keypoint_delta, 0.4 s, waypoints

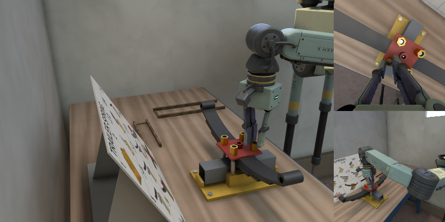R 211 382 713, -1 100 0, -70 0 72, 17. Base. Camera 515, -1 39 92, 100 3 0

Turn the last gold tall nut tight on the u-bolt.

R501499499489500501512500499
